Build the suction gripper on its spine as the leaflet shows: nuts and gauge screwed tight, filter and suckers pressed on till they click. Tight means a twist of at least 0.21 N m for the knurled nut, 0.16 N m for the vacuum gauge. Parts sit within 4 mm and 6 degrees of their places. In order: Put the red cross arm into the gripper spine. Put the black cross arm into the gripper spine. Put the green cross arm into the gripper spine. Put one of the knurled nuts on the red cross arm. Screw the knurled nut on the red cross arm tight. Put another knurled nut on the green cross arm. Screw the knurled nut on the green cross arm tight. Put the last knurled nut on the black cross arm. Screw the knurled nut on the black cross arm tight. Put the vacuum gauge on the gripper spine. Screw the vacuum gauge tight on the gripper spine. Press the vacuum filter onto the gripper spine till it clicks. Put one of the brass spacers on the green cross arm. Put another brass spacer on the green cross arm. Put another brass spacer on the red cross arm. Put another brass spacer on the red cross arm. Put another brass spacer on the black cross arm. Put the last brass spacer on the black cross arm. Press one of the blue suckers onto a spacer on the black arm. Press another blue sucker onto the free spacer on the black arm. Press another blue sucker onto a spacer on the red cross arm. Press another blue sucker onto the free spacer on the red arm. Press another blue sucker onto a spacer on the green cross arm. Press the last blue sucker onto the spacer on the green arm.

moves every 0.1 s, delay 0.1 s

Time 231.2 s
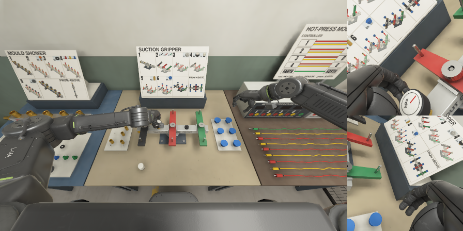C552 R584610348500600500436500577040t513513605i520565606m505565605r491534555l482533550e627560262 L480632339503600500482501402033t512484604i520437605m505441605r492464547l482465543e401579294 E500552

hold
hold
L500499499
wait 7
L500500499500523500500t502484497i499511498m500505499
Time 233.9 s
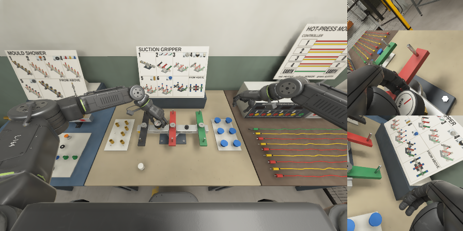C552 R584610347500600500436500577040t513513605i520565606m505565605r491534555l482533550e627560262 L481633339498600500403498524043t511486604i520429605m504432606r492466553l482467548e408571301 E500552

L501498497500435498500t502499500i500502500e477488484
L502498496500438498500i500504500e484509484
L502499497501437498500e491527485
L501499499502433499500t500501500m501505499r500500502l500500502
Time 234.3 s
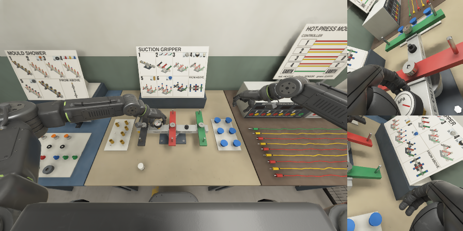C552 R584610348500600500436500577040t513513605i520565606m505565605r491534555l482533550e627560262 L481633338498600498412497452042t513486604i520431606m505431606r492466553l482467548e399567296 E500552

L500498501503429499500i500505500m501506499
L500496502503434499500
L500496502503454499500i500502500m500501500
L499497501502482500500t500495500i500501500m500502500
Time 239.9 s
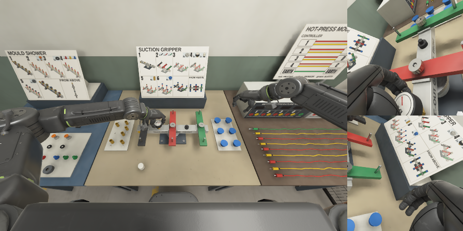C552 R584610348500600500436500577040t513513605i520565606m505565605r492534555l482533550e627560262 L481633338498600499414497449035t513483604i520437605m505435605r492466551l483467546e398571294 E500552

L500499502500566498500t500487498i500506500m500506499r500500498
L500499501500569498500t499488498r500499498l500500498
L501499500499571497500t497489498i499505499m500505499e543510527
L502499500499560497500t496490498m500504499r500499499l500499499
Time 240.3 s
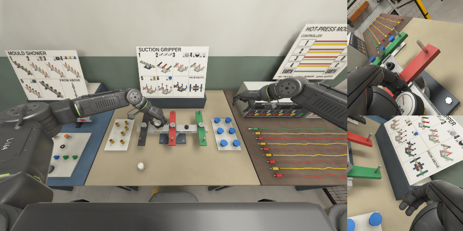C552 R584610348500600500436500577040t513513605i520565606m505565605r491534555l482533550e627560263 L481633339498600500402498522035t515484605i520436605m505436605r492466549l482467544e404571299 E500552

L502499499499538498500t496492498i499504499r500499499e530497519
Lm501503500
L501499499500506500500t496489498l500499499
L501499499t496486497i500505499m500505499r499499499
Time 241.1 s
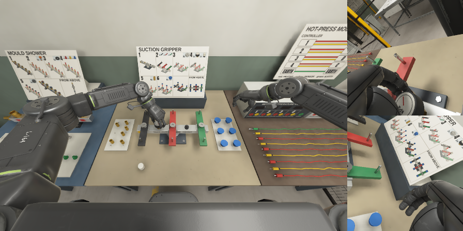C552 R584610348500600500436500577040t513513605i520565606m505565605r491534555l482533550e627560262 L481633339499600499420500561035t514484604i521437605m505436605r491464547l482465543e414571305 E500552

hold
L502499500500479499500t498488498m500505499
L502499500501456500500t499495500i500502500m500502500
L502499500501437500500t501500500i500499500m500499500e462489478
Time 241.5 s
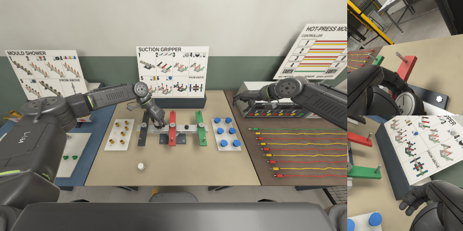C552 R584610348500600500436500577040t513513605i520565606m505565605r491534555l482533550e627560262 L481633339499600500414499551035t513484604i521437605m505436605r491464547l482465543e413571304 E500552

L501499500501431500500t500501500
L500499499500433498500t500501500i499498500m500498500
L501499497500438498500t501502500i500498500m500497500e479495484
L501498496501439498500i500498500e486516484
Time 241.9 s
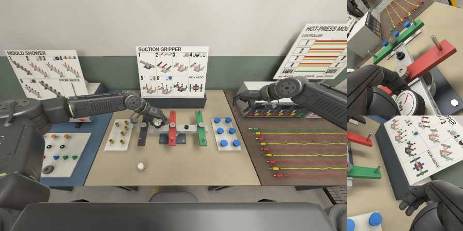C552 R584610348500600499436500577040t513513605i520565606m505565605r491534555l482533550e627560262 L481633339497600499403497477040t513487605i521435605m505434605r491464547l482465543e401566298 E500552

L501499497501436499500t500499500i499500500m500501500r500501502l500501502e495532487
L500498500502431499500t499496500i499504500m500505500r500502509l501502508
L500498502503428499500
L500497502503441499500i500501500m500501499r500501505l500501505
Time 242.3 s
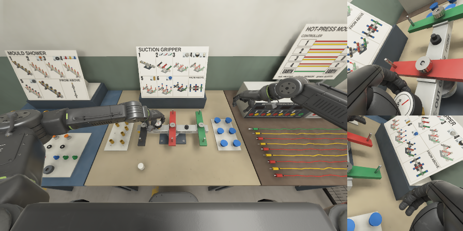C552 R584610348500600500436500577040t513513605i520565606m505565605r491534555l482533550e627560262 L482633338499600497443497418039t513485605i520435605m506433605r491466552l482467547e398573294 E500552

L499498501503464499500t501492499i499502500m500503499r501500500l500500499
L499499500502498500500t502485497i499505500m500505499r500500497
L499500499500531501500t503483496i499506499m499506498e487484496
L498500499499555501500t503482496i500508499m499508498r500500498l501499498
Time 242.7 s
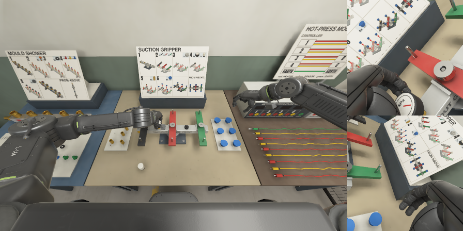C552 R584610348500600500436500577040t513513605i520565606m505565605r491534555l482533550e627560262 L482633339501600500474500404036t512484604i519437605m506435605r492466553l482467548e403580295 E500552

L498500499499567501500t501484497r500500498
L498500500500569499500t500486497m501507499r500500498l501500498e494463506
L498499501501565498500t500487497i499506499r500500498l500500498
L499499502501563498500t500489498i499505499m501506499r500500498
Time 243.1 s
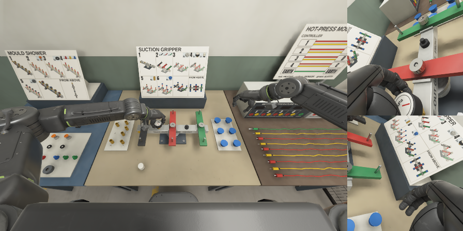C552 R584610348500600500436500577040t513513605i520565606m505565605r491534555l482533550e627560262 L482633338498600498416498446034t513483604i520437605m505435604r492466551l483467546e398570294 E500552

L500499502500565498500t500489498r500500498l500500498
L500499501500569498500t498489498m500505499r500499498
L501499500499572498500l500499498e541510526
L501498500499555497500t498493499i499503500m500503500l500499500
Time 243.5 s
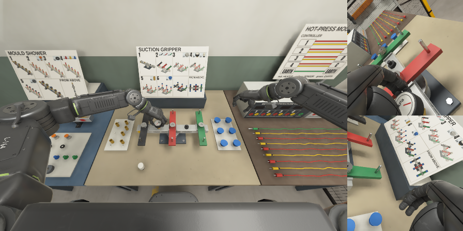C552 R584610348500600500436500577040t513513605i520565606m505565605r491534555l482533550e627560263 L481633339498600500402498518035t515484604i520437605m505436605r492466549l482467544e403569299 E500552

L502498500499514498500t500499500i500501500m500501500r500501501l500500501
L502498500500471499500t500501500i500499500m500499500r500501501e484493491
L500499499500443500500t499501500i500499500m500498500
L499499498500434500500t499501500i500498500m500497500
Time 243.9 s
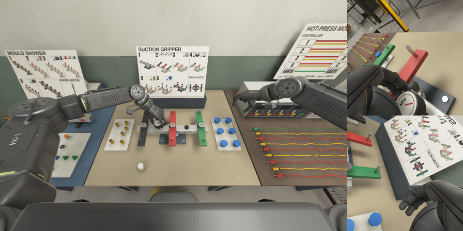C552 R584610348500600499436500577040t513513605i520565606m505565605r491534555l482533550e627560262 L481633339499600500404499529039t516487605i521436605m505435605r492466549l482466544e408570302 E500552

L499499497500436499500t500501500i500497500m500497500
L501498497500440498500m500499500e484498487
L502499497500440498500t500501500e489520486
L501499498501435499500t498498500i499502500r500500506l500501506
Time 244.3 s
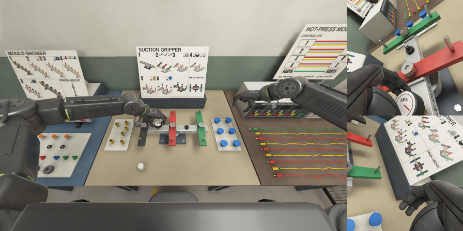C552 R584610348500600500436500577040t513513605i520565606m505565605r491534555l482533550e627560262 L481634339498600499409498458042t515488605i521433605m505433605r492466549l482466545e400564297 E500552

L500498500502431500500t498496500i499505500m500504501
L499497502503429500500
L499497502503446499500t499497500i500501500m500501500l500500501
L499498501t500491499i500503500m500503499r500499499l501499498
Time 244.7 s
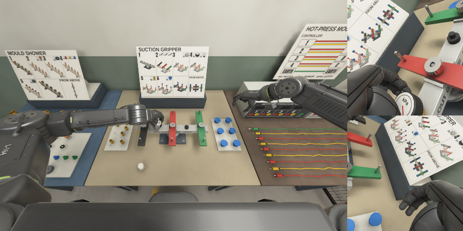C552 R584610348500600500436500577040t513513605i520565606m505565605r491534555l482533550e627560262 L482633339500600498464498407038t513485605i520436605m505434606r492466555l482467550e400575295 E500552

L499500499501505500500t502484497i499505499m500506498r500500497e498496500
L499501499500537501500t502484497i499506499m500506498
L498501499499558501500t502483496i499508498m500508498r500500498l500500498
L498500499499566500500t501486497i500507499m500507499r500500498l500500498
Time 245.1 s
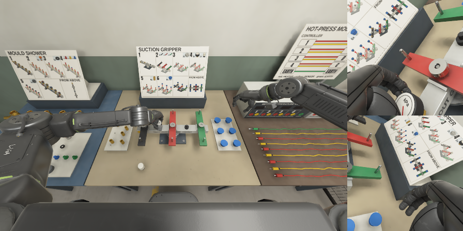C552 R584610348500600500436500577040t513513605i520565606m505565605r491534555l482533550e627560262 L482633339500600499457499410035t512484605i519437605m505435605r492466553l483467548e401576295 E500552

L498500500500565499500t501488498i500506499r500500498e497463507
L498499501501562499500m500506499r500500498l500500498
L499499502501561499500t501489498r500500498
L500499502500564499500t500489498i499505499r500500498l500500498
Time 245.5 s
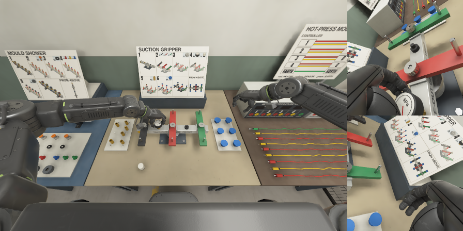C552 R584610348500600500436500577040t513513605i520565606m505565605r491534555l482533550e627560262 L481633338498600499407498463035t513484605i520437605m505435605r492466550l482466546e399565296 E500552

L500499501499568498500t498489498m500505499r500499498
L501499500498571497500l500499498e541514525
L501499500499555497500t498494499i500503500m500503500l500500499
L502499499499513498500t500499500i500501500m500501500r500501501l500500501
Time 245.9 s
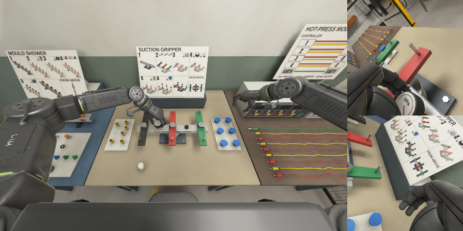C552 R584610348500600500436500577040t513513605i520565606m505565605r491534555l482533550e627560263 L481633339499600500407499537036t515484605i520437605m505436605r492466548l482466544e407569301 E500552

L501499499500471499500t500501500i500499500m500499500r500501501e483492491
L500499498500443500500t499501500i500499500m500498500
L499499498500435500500t499501500i500498500m500497500
L499498497500437499500t500502500i500497500m500497500
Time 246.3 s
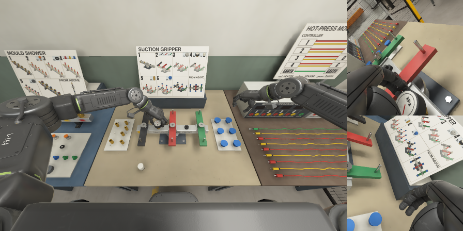C552 R584610347500600499436500577040t513513605i520565606m505565605r491534555l482533550e627560262 L481633339498600500401498510040t514487605i520435605m505435605r492466549l482466545e405567301 E500552

L501498497500442498500e484493488
L502499496500441498500t500502500m500499500e487517486
L501499498501437499500t498498500i500501500m500501500r499500506l500501505e495533489
L500498501502431499500t498495500i500505500m500505500
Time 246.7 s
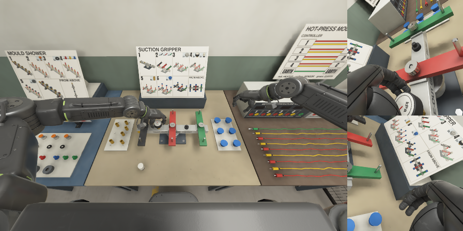C552 R584610348500600500436500577040t513513605i520565606m505565605r491534555l482533550e627560262 L481634338498600498417497445044t514489605i520433605m505432605r492466549l482466545e399564296 E500552

L499497503503429499500
L499497502503443499500t500498500i499500500m500501500
Lt501494499i499501500m500502499r500499500l501500499
L499499499501502500500t502486497i499504499m500505498r500500498l501500498
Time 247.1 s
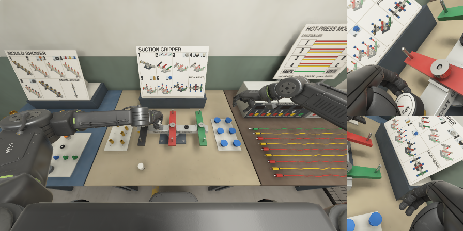C552 R584610348500600500436500577040t513513605i520565606m505565605r491534555l482533550e627560262 L482633339501600499474499403039t512486605i520435605m505434605r491466555l482467550e402575296 E500552

L498500499500534501500t502484496i500506499m500506498e487485494
L498501499500556501500t501483496i500508499m500509498r500500498l501500498
L498500499499565500500t500484497r500500498l501500498
L499500500500565499500t500485497r500500498e498462507
